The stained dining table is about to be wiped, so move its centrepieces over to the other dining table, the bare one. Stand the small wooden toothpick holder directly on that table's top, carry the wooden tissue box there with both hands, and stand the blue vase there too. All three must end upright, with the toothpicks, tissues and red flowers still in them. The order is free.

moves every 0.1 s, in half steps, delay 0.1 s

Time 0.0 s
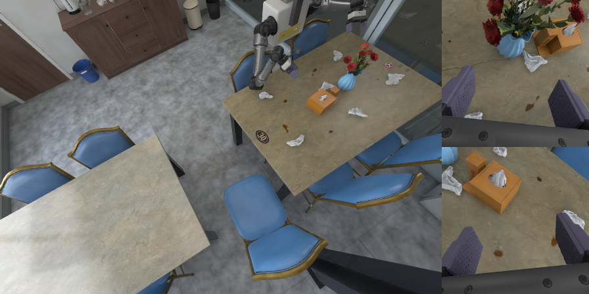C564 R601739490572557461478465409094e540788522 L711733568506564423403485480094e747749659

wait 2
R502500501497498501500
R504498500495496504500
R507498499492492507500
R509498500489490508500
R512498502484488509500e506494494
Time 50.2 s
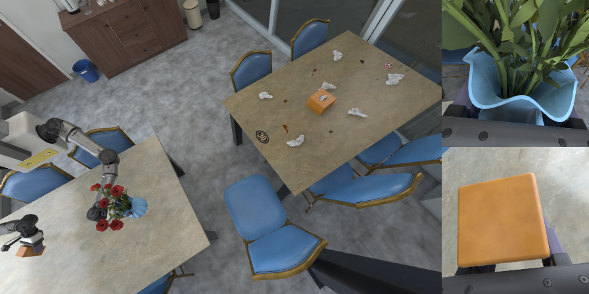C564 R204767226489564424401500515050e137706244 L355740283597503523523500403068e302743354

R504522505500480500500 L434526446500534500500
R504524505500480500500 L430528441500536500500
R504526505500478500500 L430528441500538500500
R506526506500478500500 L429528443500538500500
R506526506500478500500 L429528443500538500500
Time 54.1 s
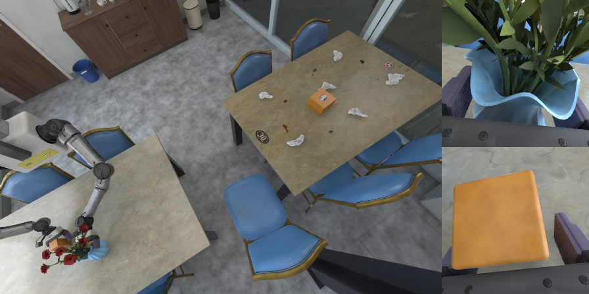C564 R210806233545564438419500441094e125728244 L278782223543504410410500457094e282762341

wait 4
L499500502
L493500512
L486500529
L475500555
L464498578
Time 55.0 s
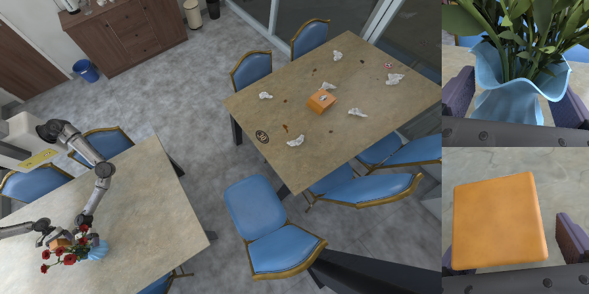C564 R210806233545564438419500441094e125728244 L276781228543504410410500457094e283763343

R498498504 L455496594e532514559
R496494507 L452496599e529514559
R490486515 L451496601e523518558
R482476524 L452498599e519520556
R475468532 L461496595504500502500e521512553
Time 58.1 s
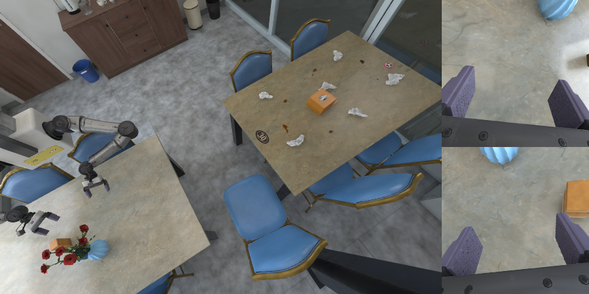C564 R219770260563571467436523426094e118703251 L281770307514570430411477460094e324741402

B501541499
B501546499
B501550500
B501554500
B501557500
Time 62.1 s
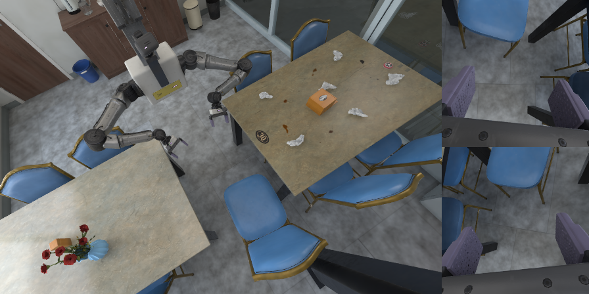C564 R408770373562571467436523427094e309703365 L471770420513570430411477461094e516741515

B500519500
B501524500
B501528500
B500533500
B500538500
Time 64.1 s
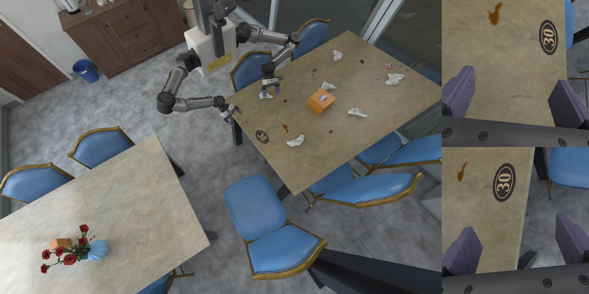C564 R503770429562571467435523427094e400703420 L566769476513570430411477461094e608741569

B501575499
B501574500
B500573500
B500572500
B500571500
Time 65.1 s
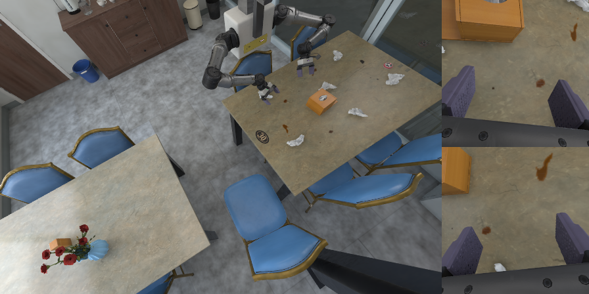C564 R568770468562571466435523427094e466703459 L632769514513570430411477461094e674741608

B500552500
B501549500
B500545500
B500540499
B500536500
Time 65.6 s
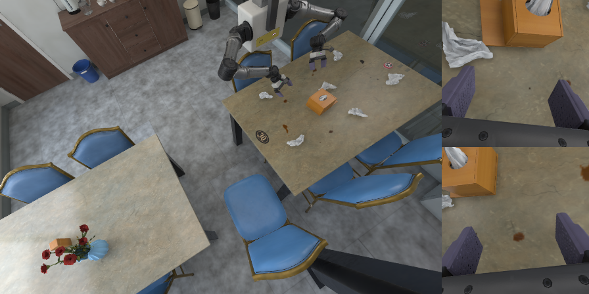C564 R592770482562571466435523427094e490703474 L655769528513570430411478461094e698741623

B500531500
B500526500
B500521500
B500516500
B500511500
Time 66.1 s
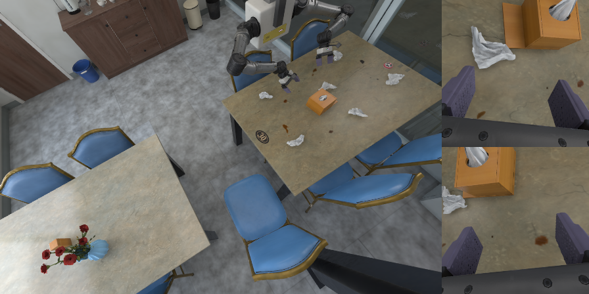C564 R604770490562571466435523427094e503703482 L667769536513571430411477461094e712741631

hold
hold
hold
hold
hold
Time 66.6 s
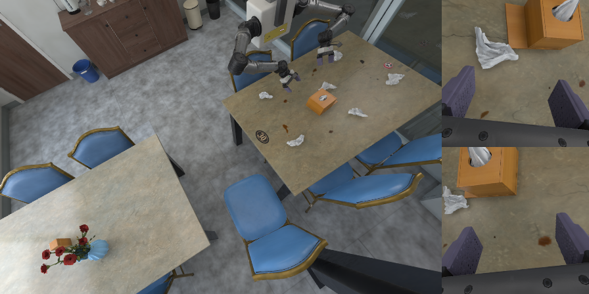C564 R605770490562571466435523427094e506703483 L668770536512570430411477461094e714741632

R503500499 L503500499
R507502488 L504502489
R513506475 L510506474
R529512456 L522512451
R541518438 L531518430
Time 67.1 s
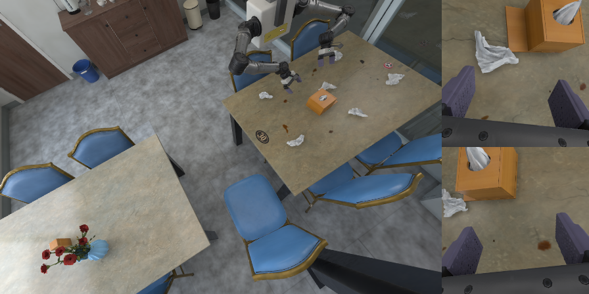C564 R607771487562571466435523427094e507703483 L670770533513571430411477461094e714741630

R548520426 L537520420500498500500
R549520424500498500500 L536520417
R546518425 L535520419
R543518430 L532518424
R533514448 L525514443500498500500
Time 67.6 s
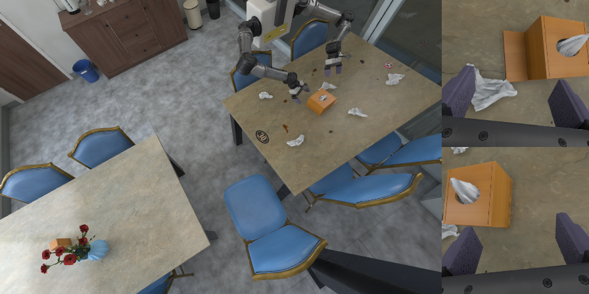C564 R620776467562571467436523427094e518703482 L680776511513571431411477460094e712744617

R522508469 L517508464
R508506486 L509504484
R502502496 L502502496
R500500500
hold
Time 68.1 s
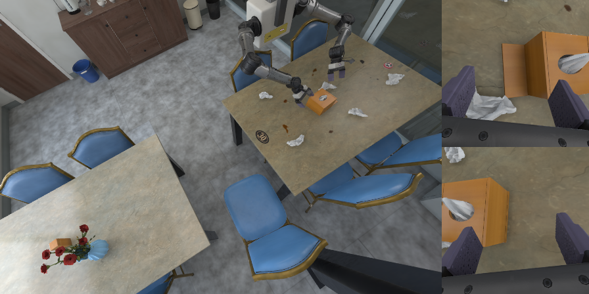C564 R624778461562571467436523427094e525703482 L683778504513571431411477460094e710745611

R500502500 L500502500
R505512496 L503512495
R508526489 L505526487
R518546480 L511546476
R523562474 L514562467
R530570475501498498500 L514570462
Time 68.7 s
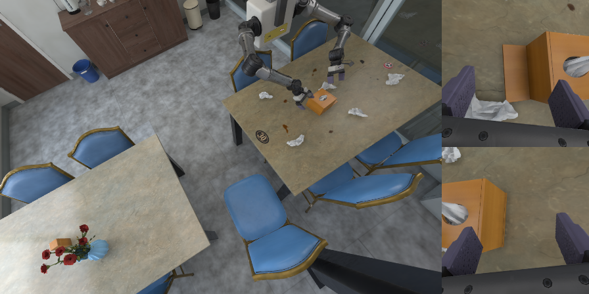C564 R626783459562571467436523427094e528707481 L684783502513571431411477460094e708747609

R531566481 L509566464
R528550490 L498550470
R527532501 L489532474
R523514508 L486514479
R518504510 L484506484
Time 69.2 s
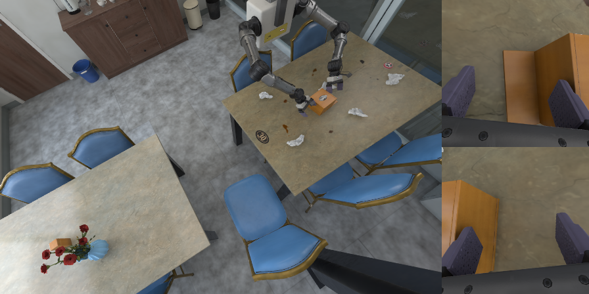C564 R634798455563571468436524426094e539719482 L685798493513571431411477460094e703754602

R513500509 L487500491
R513500509 L486502492499502502500
R513500509
hold
hold
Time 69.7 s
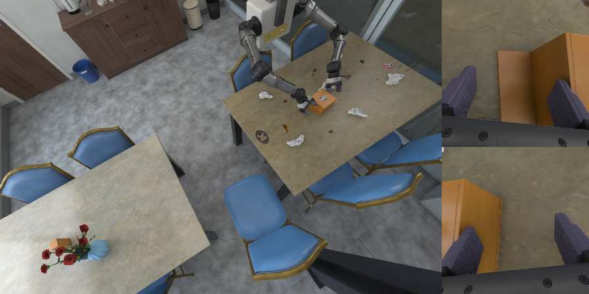C564 R636799456563571468436523427091e540720482 L683799491513571430412477460091e702755600

R511496508 L489496494
R511488508 L488490493
R507472508 L483474493
R500456509 L477456492
R487442507 L465440492
R473436508 L451434494
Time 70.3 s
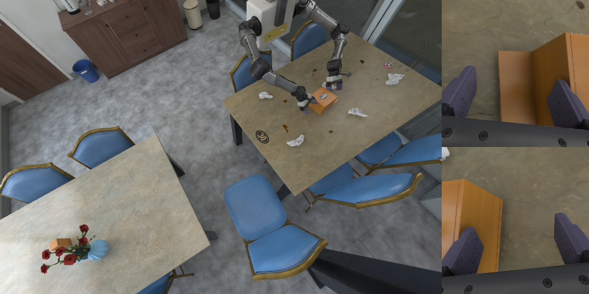C564 R634793456562571467436523427091e539716482 L682793491514571431411478459091e702753600

R454444509 L432442495
R440458510 L416456495
R431472510 L409470496
R431478510 L409478496
R450486509 L428484495
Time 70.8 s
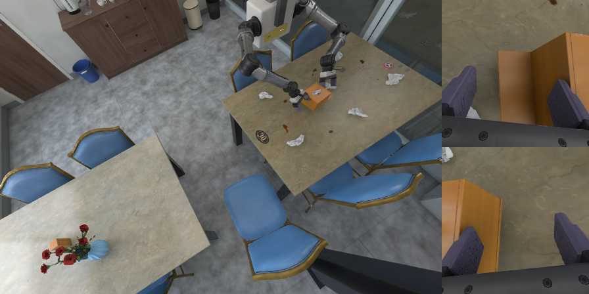C564 R617782456562571467435522427091e523705481 L665782491514571431411478459091e701751594

R473488508 L450488495
R495492509 L472492496
R506494510
hold
hold
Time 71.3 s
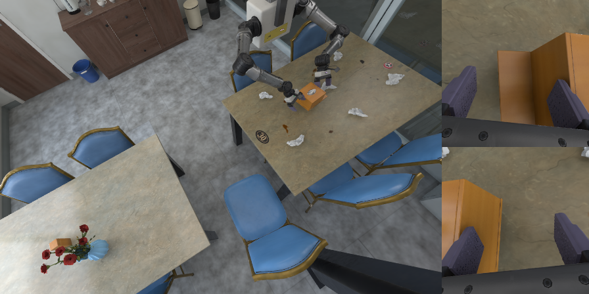C564 R610781456562571467436523427091e513704482 L658781492514571431411478459091e698752590

hold
B500498500
B500494500
B500490500
B500487500
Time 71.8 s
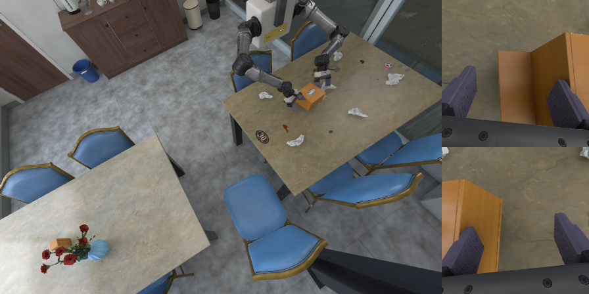C564 R609781456562571467435523427091e512704482 L657781491514571431411478459090e697752590

R508496507 B500483500
B500479500
B500476500
B500472500
B500468500
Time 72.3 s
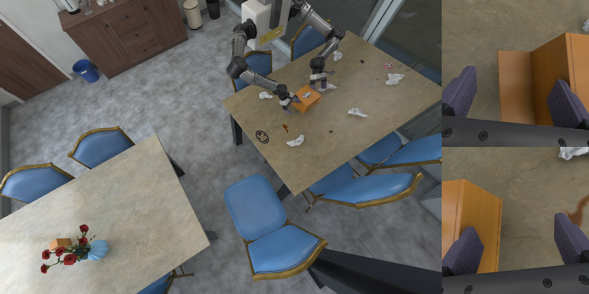C564 R600781450562571467435523427091e504704477 L647781485514571431411478459090e689752585

B500465500
B500462500
B500458500
B500455500
B500452500
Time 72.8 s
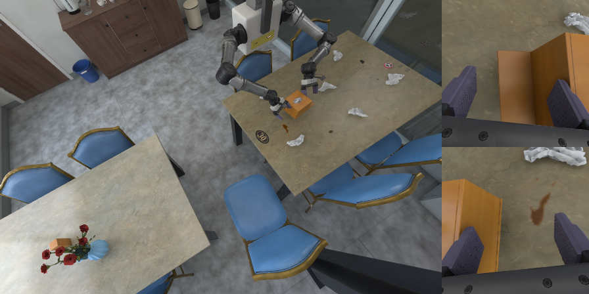C564 R582781440562571467435523427091e487704467 L630781475514571431411478459090e672752575

B500449500
B500446500
B500443500
B500441500
B499438500
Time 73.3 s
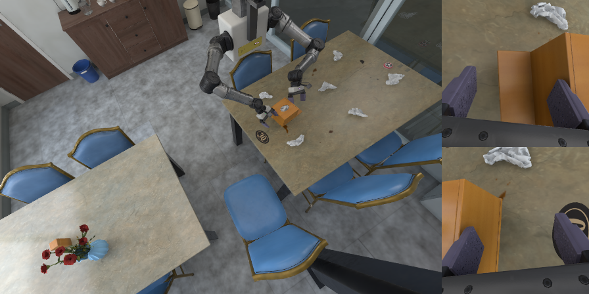C564 R557781425562571467435523427091e463704452 L605781460514571431411478459090e648752560

B499436499
B500434499
B501433500
B500431500
B499429500
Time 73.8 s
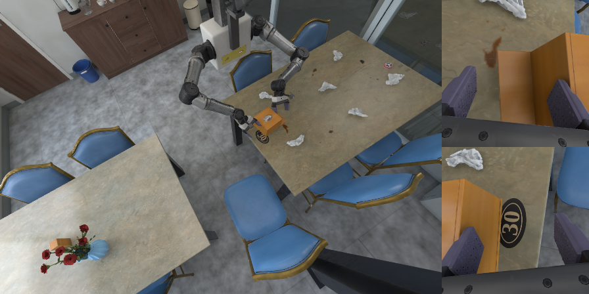C564 R527781407562571467435523427091e433704434 L575781442514571431411478459090e618752542

R508498511501498498500 B500427500
B501426500
R511494504 B500425500
B499424500
B500424500
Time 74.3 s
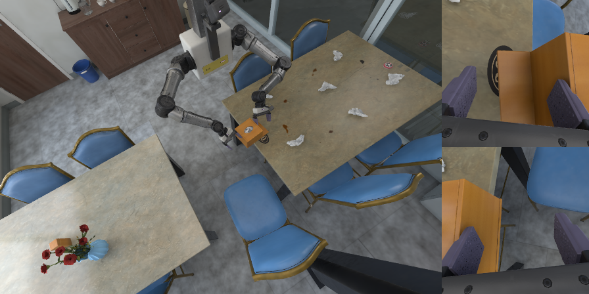C564 R493781386562571466435522427091e399704414 L541780421514571431411478459091e584752522

B501423500
B500423500
B499423500
B500423500
B501424500
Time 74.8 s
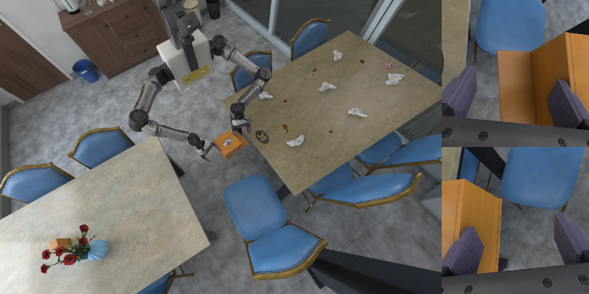C564 R457781365562571466435522427091e364704393 L504781400514571431411478459091e548752501

B500424500
B499425499
B500425500
B501427500
B500428500
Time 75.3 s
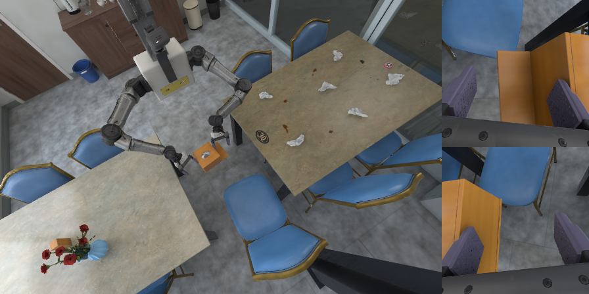C564 R421781345562571467435522427091e328704372 L469781380514571431411478459090e513752480

B499429500
B500431500
B501433500
B500435500
B499437500
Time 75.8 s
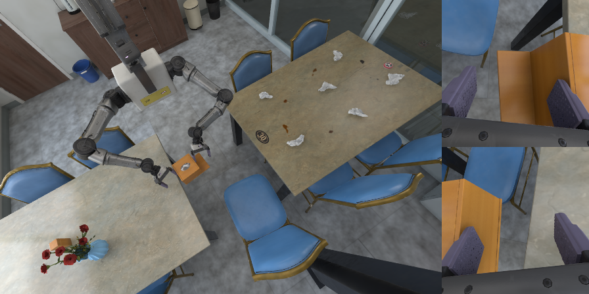C564 R389781325562571466435522427091e296704353 L437781360514571431411478459091e481752461

B500439500
B501442499
B500445500
B500447500
B500450500
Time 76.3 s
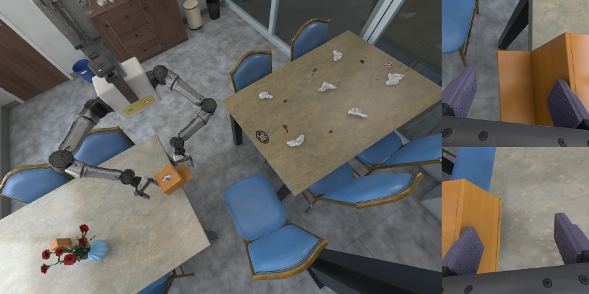C564 R362781309562571466435522427091e268704336 L410780344514571431411478460091e453752444

B500453500
B500456500
B500460500
B500463500
B500466500
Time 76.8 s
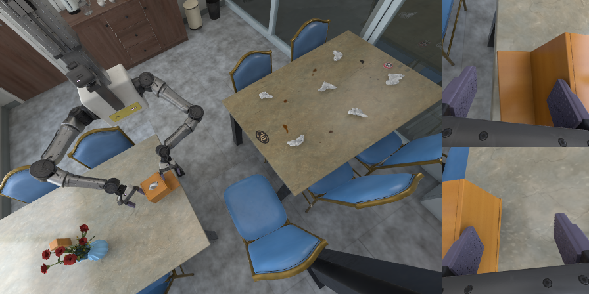C564 R341781297562571466435522427091e247704324 L389781332514571431411478460091e432752431

B500470500
B500474500
B500477500
B500481500
B500484500
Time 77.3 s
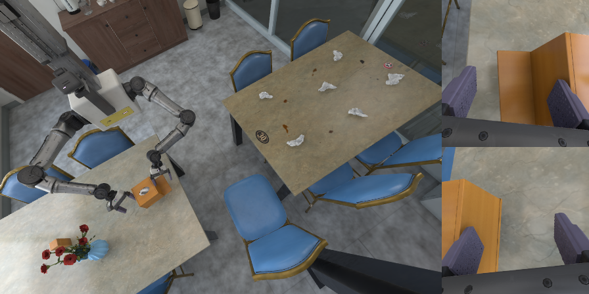C564 R329781289562571466435522427091e233704316 L377781324514571431411478459091e418752423

B500488500
B500492500
hold
hold
hold
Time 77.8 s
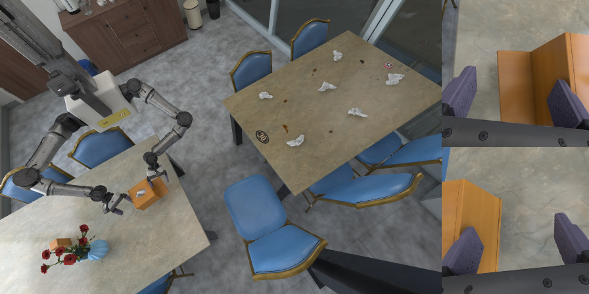C564 R325781287562571466435522427091e228704313 L372781322514571431411478460091e413752421

hold
hold
hold
hold
L489496496
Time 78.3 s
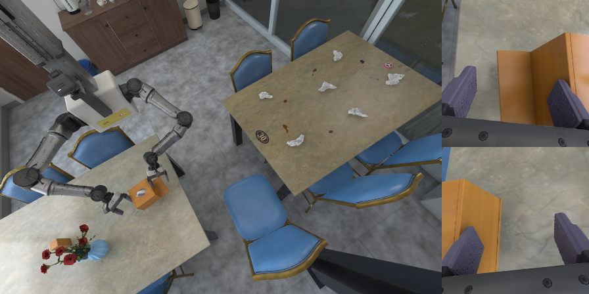C564 R325781287562571466435522427091e228704313 L373781322514571431411478460091e413752421

R505502512 L483504498
R496512516 L474514502
R483530523 L461528508
R473542529 L451540514
R467548532 L446548519
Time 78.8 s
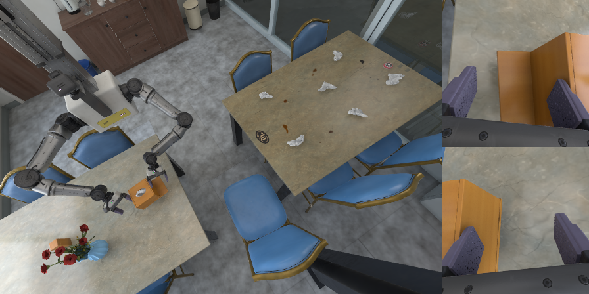C564 R321786289562571466435522427091e225707313 L369785324514571431411478459090e412754421

R470548529 L447548517
R480540523 L458540511
R492530518 L470530504
R502522513 L483520498
R509516509 L487514495
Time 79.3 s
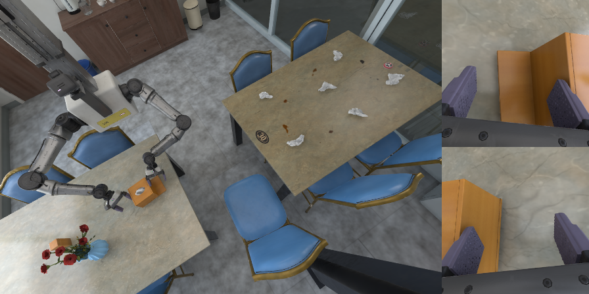C564 R313797293562571466435522427091e217718314 L361797328514571431411478459090e408762422

R511510508 L487508495
R511504508 L489504494
hold
L489502496
hold
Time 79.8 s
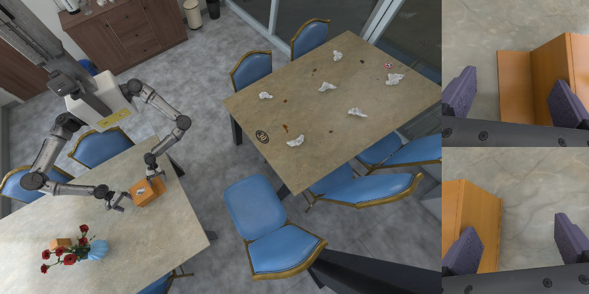C564 R313799293563570467436523427091e217721315 L361799328513571430411477460090e408763423

hold
R506504506 L492502498
R500502500 L496502503
R491500495 L506498510
R480492491 L513490518
R469470494 L512468527
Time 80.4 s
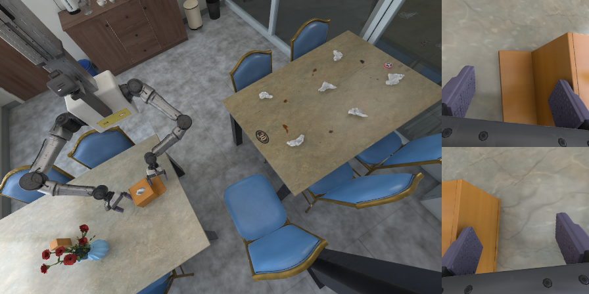C564 R312799292563570468436524427094e216720315 L362798330512571430411476460094e408763424

R465446501 L507446533
R465426510e449450518 L500426537
R464414517e439460524 L493414537
R463412521e432468529 L490412538
R467418518e441478529 L491418536
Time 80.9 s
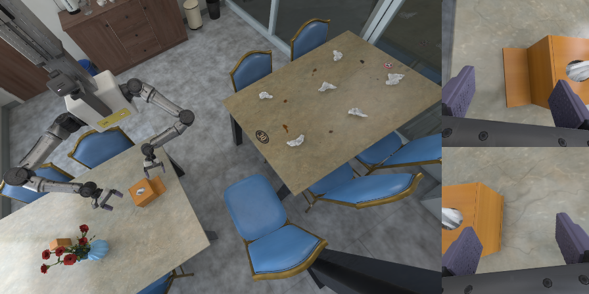C564 R302781294563570467436523427094e204710318 L362781339512570430411476461094e415756428

R476438514e455484523 L494438528
R486462508 L495460518
R494480503 L498480508
hold
hold
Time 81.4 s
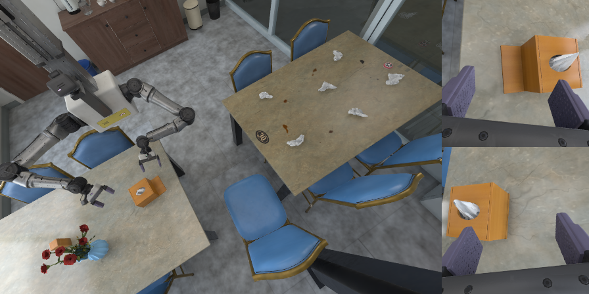C564 R298769297563571467436523427094e194706324 L361769344512571430411477461094e418750427

R502500501
hold
hold
hold
hold
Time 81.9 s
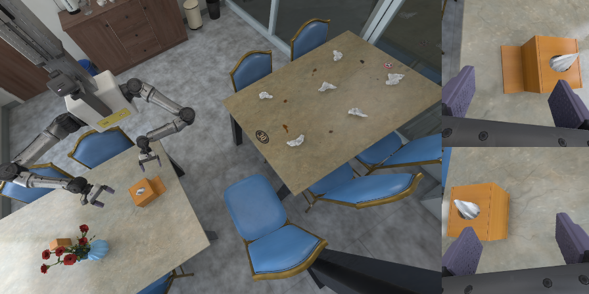C564 R298769297563570467436523427094e194706324 L361769344512571430411477461094e418750427

hold
hold
hold
hold
hold
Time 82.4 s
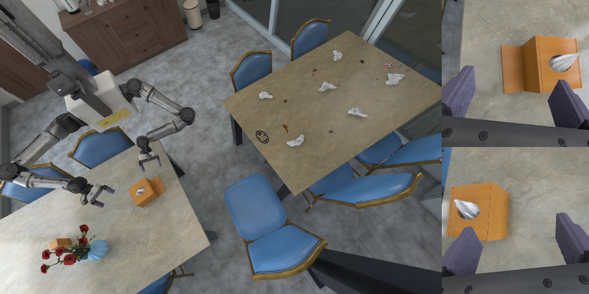C564 R298769297563570467436523427094e194706324 L361769344512571430411477461094e418750427

done
